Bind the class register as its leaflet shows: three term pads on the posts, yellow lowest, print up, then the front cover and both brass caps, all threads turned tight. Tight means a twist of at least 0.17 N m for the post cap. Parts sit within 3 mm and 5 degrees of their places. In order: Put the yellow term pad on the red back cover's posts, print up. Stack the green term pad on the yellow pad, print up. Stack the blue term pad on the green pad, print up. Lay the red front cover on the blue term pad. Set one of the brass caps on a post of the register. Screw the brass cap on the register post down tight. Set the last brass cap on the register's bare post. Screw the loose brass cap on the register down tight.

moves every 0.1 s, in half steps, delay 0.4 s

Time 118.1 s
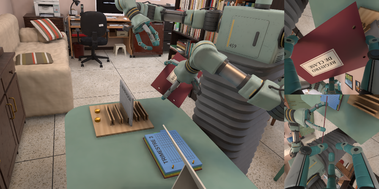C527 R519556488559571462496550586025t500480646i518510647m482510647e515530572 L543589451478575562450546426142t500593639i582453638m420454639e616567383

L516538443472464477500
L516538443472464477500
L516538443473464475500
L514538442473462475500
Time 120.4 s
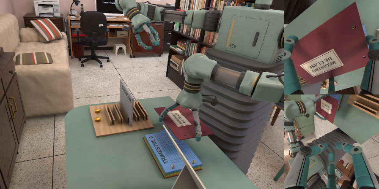C527 R519556488559571462496550586025t500480646i518510647m482510647e515530572 L550614416499600500532500405142t500593639i581452638m419454639e612556381

L458554486
L460548485498498501500
L469538488
L481524493i485507507m515504507
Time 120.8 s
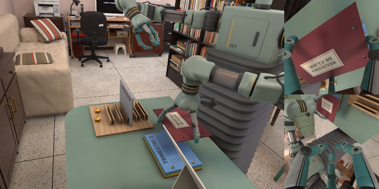C527 R519556488559571462496550586025t500480646i518510647m482510647e515530572 L547617415500600500532500405142t500593639i581452638m419454639e611558383

hold
hold
hold
hold
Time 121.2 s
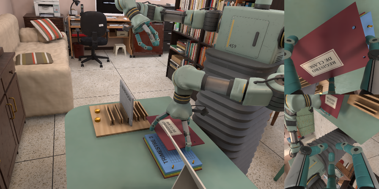C527 R519556488559571462496550587025t500480646i518510647m482510647e515530572 L541625413500600499533500406142t500593639i581452638m419454639e607561388

L502496499
hold
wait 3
L502496499
hold
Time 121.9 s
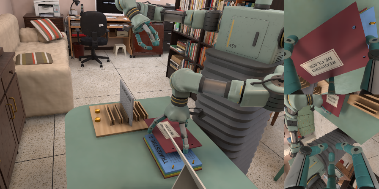C527 R519556488559571462496550587025t500480646i518510647m482510647e515530572 L540626412500600499533499406142t500593639i581453638m420453639e607561388

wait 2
L502496493
L504498484502500499500
L502500466t500496502i484506507m515505506
L502502451504502499500
L501504441504502501500
L501506441
L502506451m514505506
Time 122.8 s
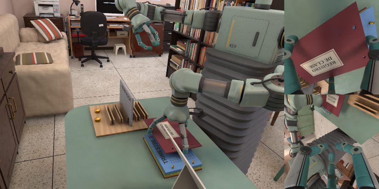C527 R519556488559571462496550586025t500480646i518510647m482510647e515530572 L540626411500600500533500406142t500593639i581453638m420453639e607561388

L502508464
L501508477
L502510487
L502510493
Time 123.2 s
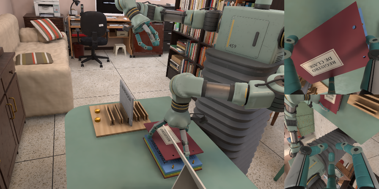C527 R519556488559571462496550587025t500480646i518510647m482510647e515530572 L540627403500600502532501405142t500593639i582453638m420454639e609561386

L503510497
L503510497
L504510499
L504508501
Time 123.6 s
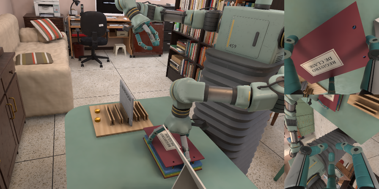C527 R519556488559571462496550586025t500480646i518510647m482510647e515530572 L539629399500600502532502405142t500593639i581453638m420454639e609561386

hold
L502502501
hold
hold
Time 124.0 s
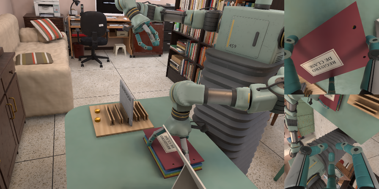C527 R519556488559571462496550587025t500480646i518510647m482510647e515530572 L539631398500600502532502405142t500593639i581453638m420454639e609562387

hold
L504498499
L504500501
L504502501
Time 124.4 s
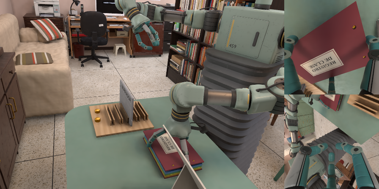C527 R519556488559571462496550586025t500480646i518510647m482510647e515530572 L539632399500600502532502405142t500593639i581453638m420454639e609563387

L504504501
L504504499
L502504499
hold
hold
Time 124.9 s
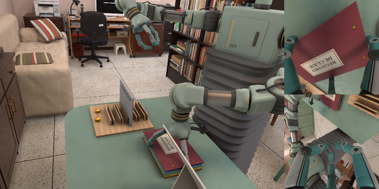C527 R519556488559571462496550586025t500480646i518510647m482510647e515530572 L539633399500600502532502405142t500593639i581453638m420454639e609563387

Lt500496502i483506508
hold
hold
L505496503500498500500i483506507
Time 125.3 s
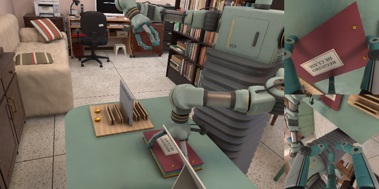C527 R519556488559571462496550586025t500480646i518510647m482510647e515530572 L539634399500600502532502405142t500593639i581453638m420454639e609564387

L506496505500496500500m515504506
L509496510500490500500
L514496512500484500500i484505507
L518496519500478500500
L520496523500474500500
L520496525500472500500
L521496527500470500500
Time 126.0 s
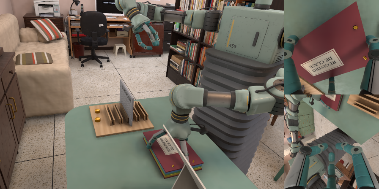C527 R519556488559571462496550587025t500480646i518510647m482510647e515530572 L540634399500600502535501406142t500594639i581454639m420454639e609564387

L523496527500470500500
L523498527502468499500e508504498
L520498523500472500500
L517496520500474500500m514505506
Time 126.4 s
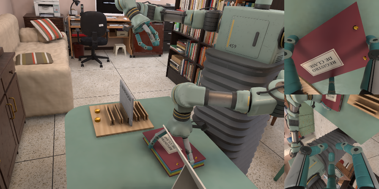C527 R519556488559571462496550586025t500480646i518510647m482510647e515530572 L542634403500600501546501411142t500594639i581454639m420454639e611566386

L513496517500480500500
L512496511
hold
hold
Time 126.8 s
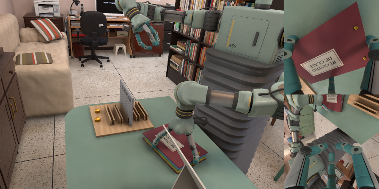C527 R519556488559571462496550586025t500480646i518510647m482510647e515530572 L545634407500600501559501419142t500594639i582454639m420454639e613567386

L504498501500496500500
hold
Li484504506
L502496501
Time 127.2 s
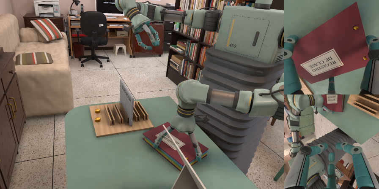C527 R519556488559571462496550587025t500480646i518510647m482510647e515530572 L546634408500600501564501423142t500594639i581454639m420454639e614567385

hold
Lm514506506
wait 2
L504496501
L504496501501500502500
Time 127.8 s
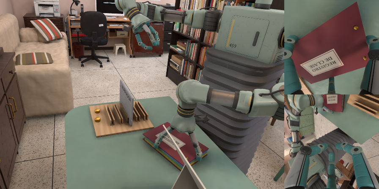C527 R519556488559571462496550587025t500480646i518510647m482510647e515530572 L546634408500600501565501424142t500594639i581454639m420454639e614567386

L504496501500502500500
L507498502500504500500
L507496502500504500500
hold
L504496501m515504506
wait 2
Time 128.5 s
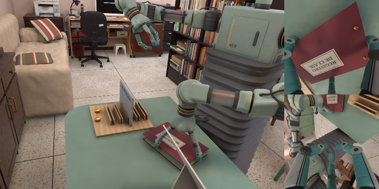C527 R519556488559571462496550587025t500480646i518510647m482510647e515530572 L546634409500600501564501423142t500594639i581453639m419454639e614567385

Lt500498502i493502504m508502504
Lt500501500i500500501m500501500
Lt500501499i501499499m499499499
Lt500503498i502499498m498499498
Lt500504496i503498497m497498497
Lt500507494i507496495m494496495
Lt500506495m494495496
Li505497497m495496497
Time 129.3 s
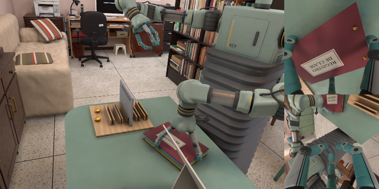C527 R519556488559571462496550586025t500480646i518510647m482510647e515530572 L547634409500600501563501422142t500595638i582452638m417454638e614567385

Lt500502498
hold
Lt500501499
Lt500501500
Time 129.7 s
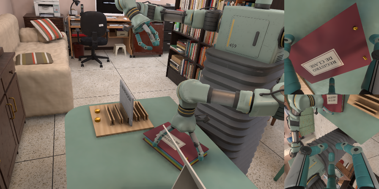C527 R519556488559571462496550586025t500480646i518510647m482510647e515530572 L547634409499600501563501422142t500602632i588449634m412450634e614567385

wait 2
L504492499
L504484499
L504468499
L502452501
L502440501
L502436499
